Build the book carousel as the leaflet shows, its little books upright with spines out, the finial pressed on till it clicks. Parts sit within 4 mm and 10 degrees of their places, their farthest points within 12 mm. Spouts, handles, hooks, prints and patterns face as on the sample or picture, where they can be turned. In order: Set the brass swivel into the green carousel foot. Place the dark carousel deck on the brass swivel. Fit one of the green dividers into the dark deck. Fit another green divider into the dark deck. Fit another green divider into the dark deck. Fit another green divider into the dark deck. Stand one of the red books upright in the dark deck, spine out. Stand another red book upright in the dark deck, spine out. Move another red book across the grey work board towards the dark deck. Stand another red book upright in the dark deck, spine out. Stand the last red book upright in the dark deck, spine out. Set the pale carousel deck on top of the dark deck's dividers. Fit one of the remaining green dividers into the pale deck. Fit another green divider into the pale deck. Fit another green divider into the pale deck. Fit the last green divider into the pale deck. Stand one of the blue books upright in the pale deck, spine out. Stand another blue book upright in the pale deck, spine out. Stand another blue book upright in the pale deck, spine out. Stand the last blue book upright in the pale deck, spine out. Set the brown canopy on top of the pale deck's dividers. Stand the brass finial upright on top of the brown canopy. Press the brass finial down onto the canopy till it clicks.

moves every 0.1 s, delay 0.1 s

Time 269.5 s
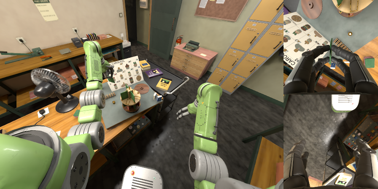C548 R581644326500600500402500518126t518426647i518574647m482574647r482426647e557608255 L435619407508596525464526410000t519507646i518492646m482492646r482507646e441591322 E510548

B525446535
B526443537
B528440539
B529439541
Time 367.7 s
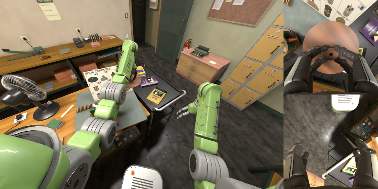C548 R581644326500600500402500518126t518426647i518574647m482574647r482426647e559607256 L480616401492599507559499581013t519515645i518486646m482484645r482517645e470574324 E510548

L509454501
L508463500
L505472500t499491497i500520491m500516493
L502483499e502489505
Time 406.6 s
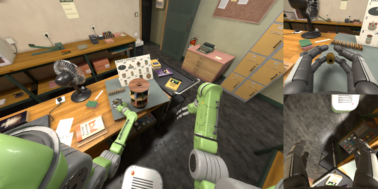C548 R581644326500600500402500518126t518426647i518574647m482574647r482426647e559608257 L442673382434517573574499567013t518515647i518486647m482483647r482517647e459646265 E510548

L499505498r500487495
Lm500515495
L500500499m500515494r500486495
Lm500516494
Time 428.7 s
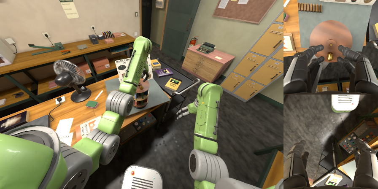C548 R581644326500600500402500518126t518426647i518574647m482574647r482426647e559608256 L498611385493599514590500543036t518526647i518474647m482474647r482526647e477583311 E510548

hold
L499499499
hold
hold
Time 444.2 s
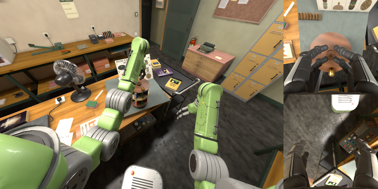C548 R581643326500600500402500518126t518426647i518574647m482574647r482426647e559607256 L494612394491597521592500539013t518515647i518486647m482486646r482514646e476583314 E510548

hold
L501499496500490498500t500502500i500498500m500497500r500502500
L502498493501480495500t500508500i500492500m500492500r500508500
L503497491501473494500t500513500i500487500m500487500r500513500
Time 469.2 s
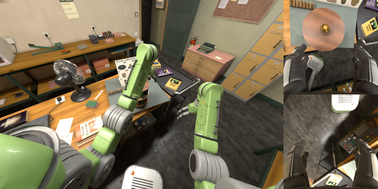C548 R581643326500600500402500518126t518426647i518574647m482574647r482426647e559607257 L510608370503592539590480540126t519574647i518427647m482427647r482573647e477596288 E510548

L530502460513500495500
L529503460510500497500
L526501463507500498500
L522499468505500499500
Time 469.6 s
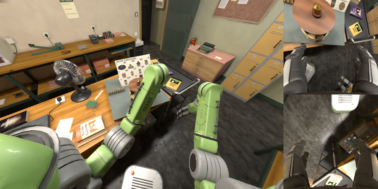C548 R581643326500600500402500518126t518426647i518574647m482574647r482426647e559607257 L523609353508583555588468536126t519574646i518427647m482427647r482574647e478608275 E510548

L516500476503500500500
L510500483
L504500492501500500500
hold
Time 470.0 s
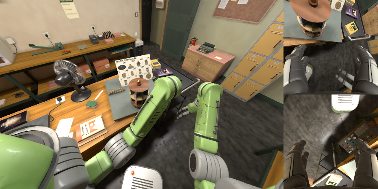C548 R581643326500600500402500518126t518426647i518574647m482574647r482426647e559607257 L529608345509581558588466534126t519574646i518427647m482427647r482574647e479609271 E510548

L499501499
hold
hold
hold
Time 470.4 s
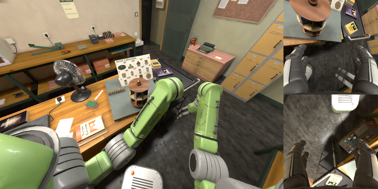C548 R581643326500600500402500518126t518426647i518574647m482574647r482426647e559607257 L530608344509580559587466534126t519574646i518427647m482427647r482574647e479609270 E510548

hold
hold
hold
hold
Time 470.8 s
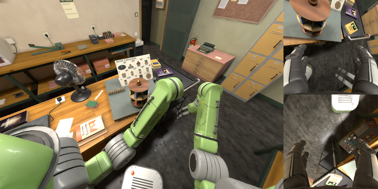C548 R581643326500600500402500518126t518426647i518574647m482574647r482426647e559607257 L530608344509580559588466534126t519574646i518427647m482427647r482574647e479609271 E510548

hold
hold
hold
hold
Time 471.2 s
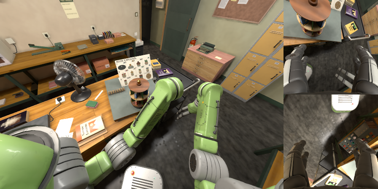C548 R581643326500600500402500518126t518426647i518574647m482574647r482426647e559607257 L530608344509580559588466534126t519574646i518427647m482427647r482574647e479609271 E510548

done
